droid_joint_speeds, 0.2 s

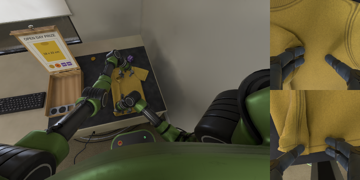R joints -35 -13 113 31 -75 127, 333 19 24, 1 0 -100, -7 -100 0, 40, tips 0 -29 145, 12 28 146, -12 28 146. L joints -20 39 43 41 -79 91, 632 -57 26, 0 0 -100, -22 -98 1, 40, tips 0 29 145, 12 -28 147, -12 -28 146. Torso joints 597. Base. Head -12 64. Camera 94 -14 839, 43 -9 -90, -21 -98 0

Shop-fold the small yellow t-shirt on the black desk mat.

[0.09, -0.05, 0.04, 0.06, -0.05, -0.12, 0.68, 0.000, 0.000, 0.000, 0.000, 0.000, 0.000, 0.000, 0.000, 0.000, -0.06, -0.04, 0.06, 0.02, 0.11, 0.19, 0.69, 0.000, 0.000, 0.000, 0.000, 0.000, 0.000, 0.000, 0.000, 0.000, 0.000, 0.000, 0.000, 0.00, 0.00, 0.00]
